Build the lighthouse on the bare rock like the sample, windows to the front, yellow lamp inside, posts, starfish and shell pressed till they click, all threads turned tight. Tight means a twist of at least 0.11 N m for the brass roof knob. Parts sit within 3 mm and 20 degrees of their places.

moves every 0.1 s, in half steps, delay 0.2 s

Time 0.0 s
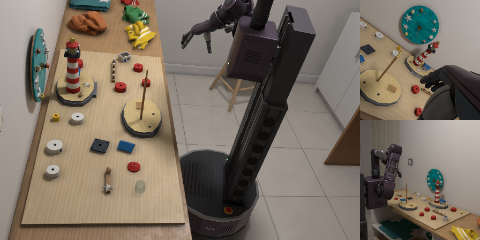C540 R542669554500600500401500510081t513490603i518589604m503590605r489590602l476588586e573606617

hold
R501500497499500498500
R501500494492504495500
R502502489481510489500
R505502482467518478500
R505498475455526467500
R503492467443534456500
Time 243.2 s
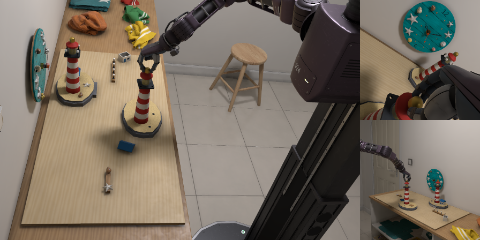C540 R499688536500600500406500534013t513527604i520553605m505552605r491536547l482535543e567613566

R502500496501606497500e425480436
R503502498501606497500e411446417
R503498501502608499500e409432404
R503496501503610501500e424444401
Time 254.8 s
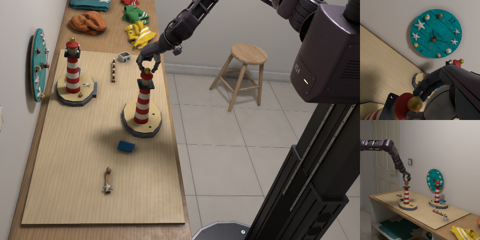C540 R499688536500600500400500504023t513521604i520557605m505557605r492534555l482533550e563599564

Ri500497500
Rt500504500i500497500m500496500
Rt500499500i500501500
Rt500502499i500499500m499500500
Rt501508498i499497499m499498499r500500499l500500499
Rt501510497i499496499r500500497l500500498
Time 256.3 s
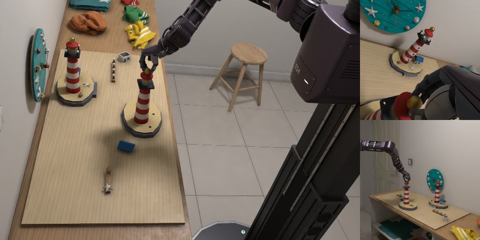C540 R500688536500600499425500566013t511527604i520553605m505552605r492533550l482534545e556603558

R499498498503610501500t505512496i499494498l500501499e429464408
R499498498503608501500r499501499e437470407
R498496501503594501500
R498496501500570500500t505508498i498495499m500499500e473488444
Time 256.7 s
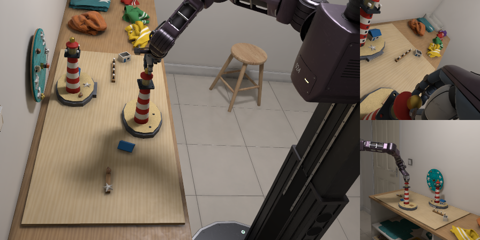C540 R500688535500600500499500600011t510528604i521554605m505550604r492534548l482535543e543604541

R499496503500540500500t502502500i499499500m500499500r501500500
R498496501501516502500t501499500i500501500m500501500
Rt502497500i501504500m500504500
Rt502497500i501505500m500505500
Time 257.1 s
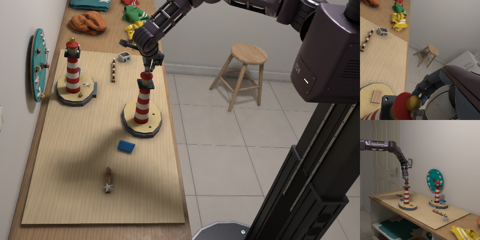C540 R500688535501600500538500592012t508527604i520554605m505550604r492535548l482535543e540603534

R500498500i500502500
hold
hold
hold
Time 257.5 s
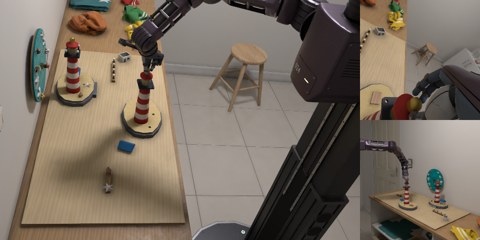C540 R499688536500600500540500592020t509523604i521557605m505555604r493535548l482535543e539603533

hold
R502488499t502496500i500503500m500504500r499499502l500500501
R502476499501498502500t503495500m500505501r500498503l500498502
R503474498502486506500i500503500r499499505l500499504
R506480498504474509500r500500503l500499503e509460513
R506486498504468514500m500501500r500500502
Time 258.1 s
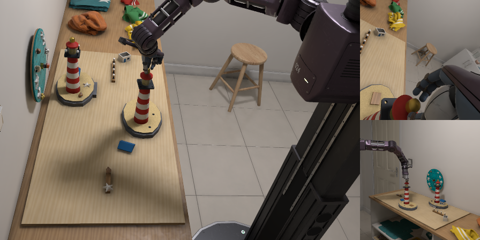C540 R499685536499600501538500592027t511519604i521559605m505559605r492533550l482534545e540600535

R506492498504466517500r500500502l500500501
R506496498502464518500i499500500l500500501e517488534
R504498500502464518500l500500501e522500541
R504496500501464516500r500500501l500500501e528502546
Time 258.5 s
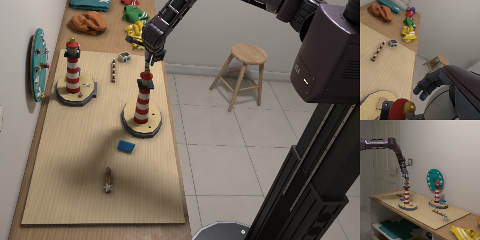C540 R500683536491600502520500598029t512518604i521560605m505560605r492533553l482533547e541595537

R506498498499464517500r500500501l500500501e533508550
R503496498499464517500l500500501e533514550
R504496500499464517500l501500502e535518551
R504496500496464517500e541516552
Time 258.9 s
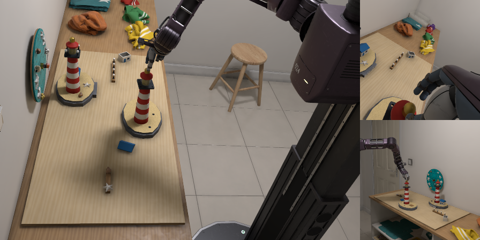C540 R500683536478597498492500600030t512518604i520560605m505560605r492533555l482533549e548596548

R504498500495464518500r500500501e548522555
R503496501495464518500e554524558
R504496502494462516500
R503496501492462517500
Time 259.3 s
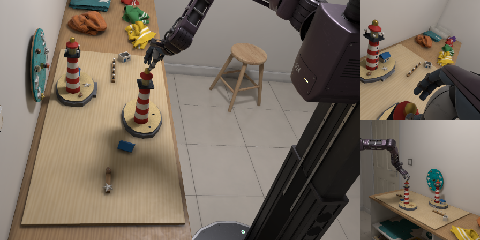C540 R500682536470595491471500596030t512518604i520560605m505560605r492533555l482533550e554598556

R503496501491464515500
R503498501491464515500
R503498501490464514500e567532540
R501498502490464514500
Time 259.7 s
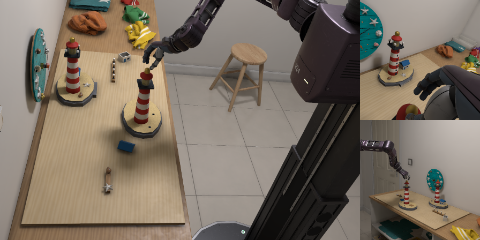C540 R500681536463590476446500584030t512518604i520560605m505560605r492533556l483533550e566602566

R502496506489466512500e557524530
R501496502489470509500
R503498501491478508500
Re520506509
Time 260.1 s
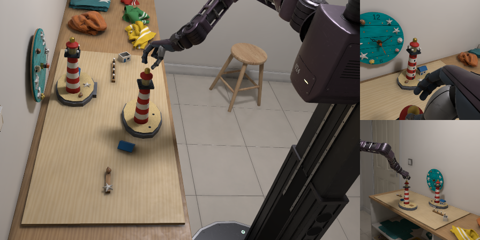C540 R500681536463585462429500570030t512518604i520560605m505560605r492533556l483533550e575606572

R502498499498496501500
R501500497500498500500
hold
hold
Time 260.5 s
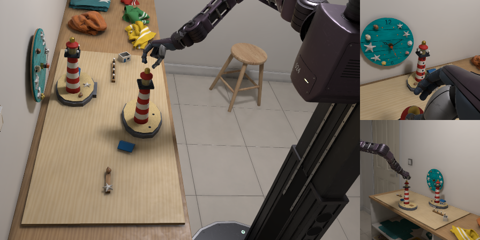C540 R500681536465582455422500563030t512518604i520560605m505560605r492533556l483533550e579607573

hold
hold
R501498497
R498498497
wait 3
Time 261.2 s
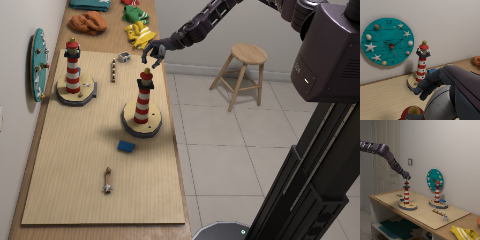C540 R500681536464582455422500562030t512518604i520560605m505560605r492533556l483533550e579607573

hold
Re508512502
hold
Re514520503
Re517522504
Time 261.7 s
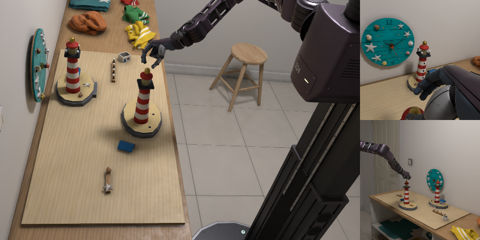C540 R499681536464582455422500562030t512518604i520560605m505560605r492533556l483533550e579608573

Re517522504
Re513522501
hold
Re513520501
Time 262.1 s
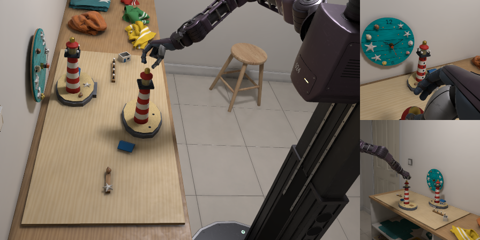C540 R500681536465582455422500562030t512518604i520560605m505560605r492533556l483533550e582612574

Re512522500
Re514524500
Re514522500
Re516526499
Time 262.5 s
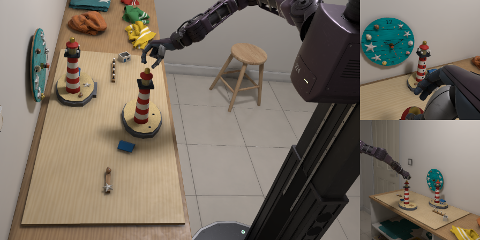C540 R500681536465582455422500562030t512518604i520560605m505560605r492533556l483533550e584616574

Re516524499
Re517530496
Re518534495
Re520538494
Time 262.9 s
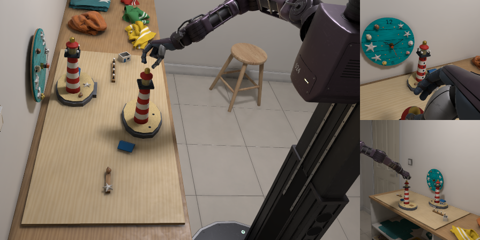C540 R500681536465582455422500562030t512518604i520560605m505560605r492533556l483533550e587620574

Re521542491
Re521544489
hold
hold
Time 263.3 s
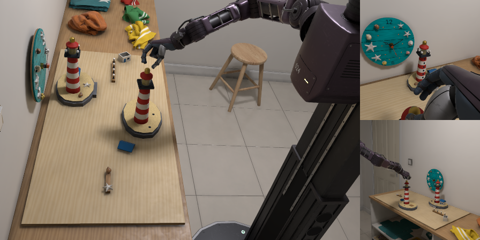C540 R500681536465582455422500562030t512518604i520560605m505560605r492533556l483533550e592630572

hold
hold
Rt501497501i500504501m500497499
Rt500488502i498514502m499486489
Rt500479501i495523500m500478474
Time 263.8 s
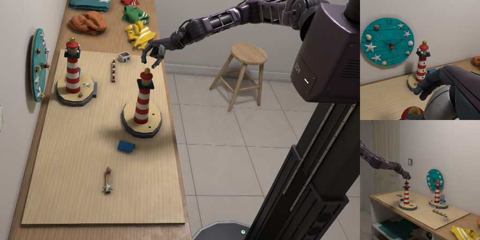C540 R500681536464582455422500562030t512517604i520561605m505560605r492533556l483533550e592631572

Rt500476498i495523497m501481467
Ri495514496m501491474
Ri497506498m501498484
Rm500500492
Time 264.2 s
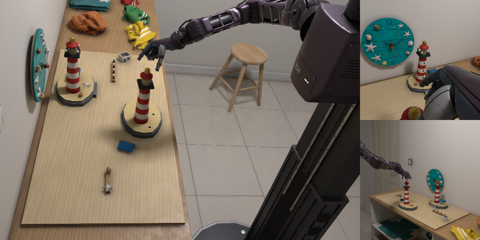C540 R500681536464582455422500562056t512493604i514587604m505536571r492533556l483533550e592631572

hold
Rm500500498
hold
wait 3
R501502497493504504500t500516501i500485501
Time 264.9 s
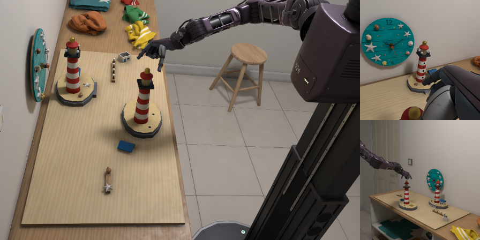C540 R500681536464582455422500562060t512490603i513589604m505536562r492533556l483533550e592631572

R502504499489506509500t500517501i500484501
R503508498482510516500t500514501i500486501
R503510498477514520500t500513500i500487500
R503512498475516524500t500514500i500487500
R504514500476516525500t500506500i500489500
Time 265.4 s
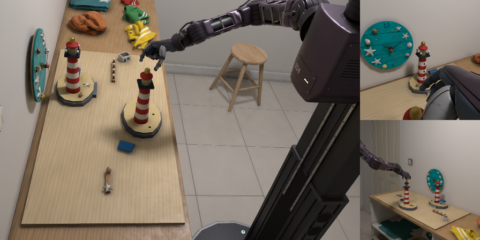C540 R500682536456575450425500566035t512506605i513572605m505536562r492533556l483533550e597636571

R504520500479514523500t500502500i500495500
R503526498483512518500t500502500i500498500
R502526499489508512500t500503500i500499500
R501522497491504508500t500501500i500497500
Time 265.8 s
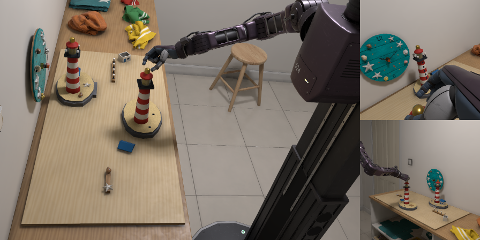C540 R500684536442560445431500572020t512515605i513560605m505536562r492533556l483533550e603646566

R501514497496502505500t501506499i501493499m500500499r500501499l500500499
Rt500502500i500500499m500501500r500501500
Ri500502500
Rm500500501
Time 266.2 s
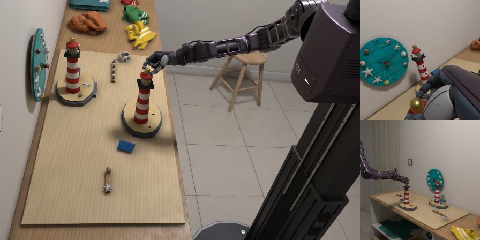C540 R500688536437553443434500575016t513518604i513557605m505536562r492534556l482533550e607653560

hold
hold
R500502500
hold
R502502499
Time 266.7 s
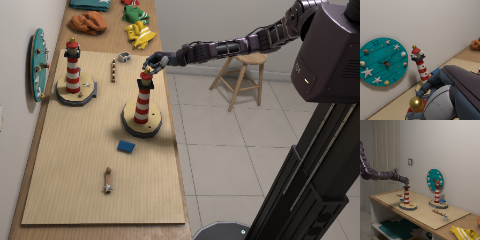C540 R500688536436553444434500575016t513519605i513559605m505537563r492534556l482533550e607654560

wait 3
R499500498
Rt500506500i500496500
hold
Rt500506500i500495500
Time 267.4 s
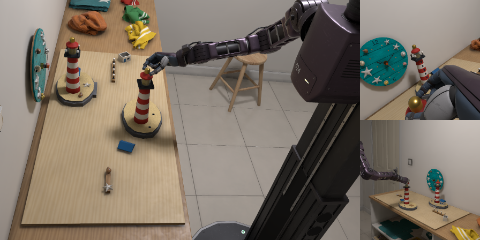C540 R500689536436553444434500575014t513521605i513558605m505537563r492534556l482533550e607654559

Rt500504500i500495500
Rt500504499i500497499
Rt501511497i501490497m500500498r500500498l500500499
Rt502518494i503484494m500500497l500500498
Rt502519493i503482494r500500497
R501500497500502500500t502520492i503482493m500500497l500500498
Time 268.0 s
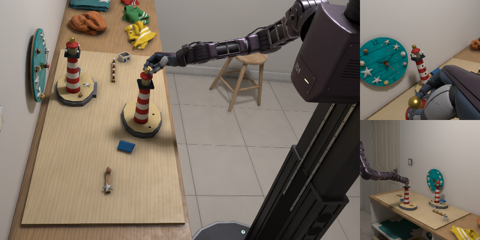C540 R500689536436553444434500575007t513526605i513554605m505537561r492534554l482533549e607654559

R501498497500514500500t501520493m500500497r500500498l501500498
R502498496500528500500r500500498
R503498493500536500500m500500497r500500498l500500498
R503500493500538500500e508552435
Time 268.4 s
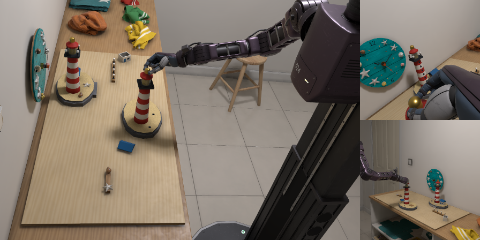C540 R500689536433553447438500579006t513526604i514553605m505537558r492534552l483533547e608656558

R501500494500538500500m500500497r499500498l500500498
R501500494500536500500
R502498496500524500500t504519493m500501498r500500498l500501499
Rt503514495i501487495
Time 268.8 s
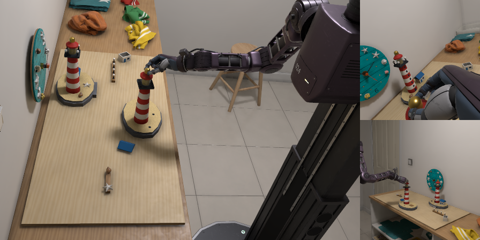C540 R500689536421553468463500593005t511527604i514553605m506537554r492534549l482533544e609668542

R500500500t501505499i500495499m500500501r500501500l501500500
Rt500499500i500501500r500500501l500499501
Rt501497500i501503500
Rt501496500i501504500
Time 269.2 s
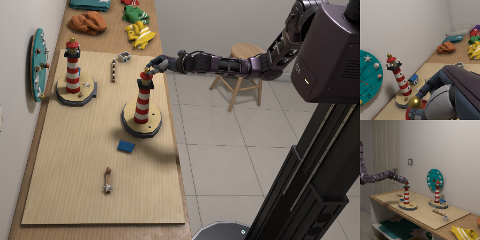C540 R500689536420553471467501594007t511526604i513554605m506537554r492534549l482534544e609669540

hold
Rt500498500i500501500
Rt500497500i499500500m500499503r500500502l501500501
Rt501498500i499501500m500500505r500499502l501499502
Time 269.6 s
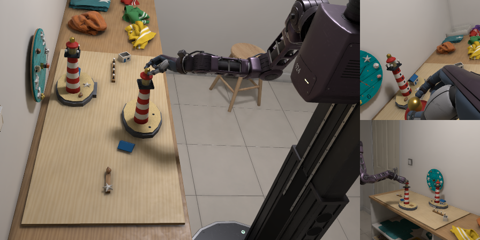C540 R500689536420553472467501594013t512522604i514558605m506537555r492534549l482533545e609669540

Rm500500505r500499503l500500504
Rm500500504r500500502
Rm500500503r500500502
Rr500500502l500500502
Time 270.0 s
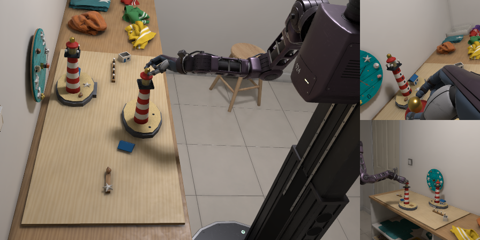C540 R500689536420553472467501594015t512520604i513558605m506536560r492533553l482533548e609669539

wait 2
R500500496r500501501
Rt500505500i499496500
hold
Ri500496500
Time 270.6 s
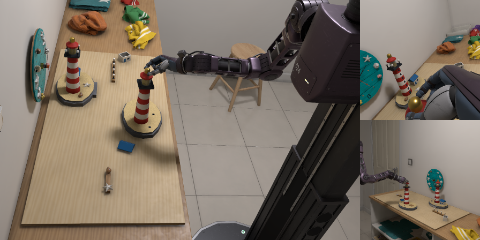C540 R500689536420553471467501594014t512521604i513558605m506537562r492534555l482533550e609669539

Rt500504500i500495500
Rt500502499i500497499
Rt501509497i502490497m500500499r500500499l501500499
Rt502516494i503484494m500500497r500500497l501500498
Rt502517494i503483494
R501498497502508499500t502517494m500500497l501500498
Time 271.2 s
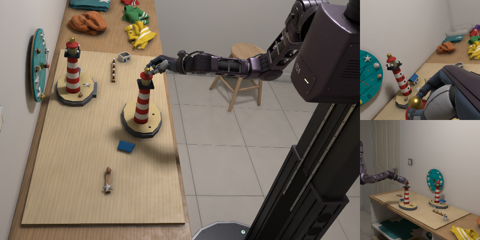C540 R500689536420553471467501594007t513526604i513553605m506537561r492534555l482533550e609669539

R501498494502522499500i503483494m500500497r500500498l500500498
R500498493501532502500r500500498
R500498493501536502500m500500497r500500498l500500498
R501498494500538500500e475520433
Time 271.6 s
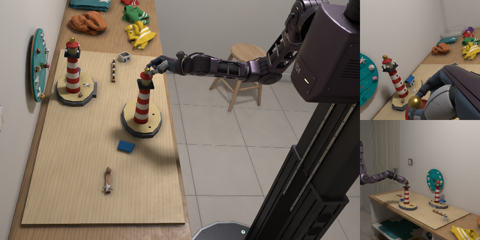C540 R500689536418553479475500597006t513527604i514553605m506537557r492534552l483533547e608671536

R500498496500538500500i501482493m500500498r500500498l500501498
R500498496500530500500
R501498497501516502500t504515495m500501498r499501498l500501498
Rt502508498i500491497m500500499r500500499l500500499
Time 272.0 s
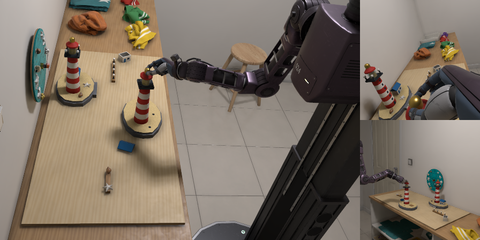C540 R500689535415553500500500600005t511527603i515553605m506537555r492534550l482533545e604676522

Rt501500500i501500500m500500501r500500501l500499501
Rt500498500i501502500l500500501
Rt500497500i501504500l500500501
hold
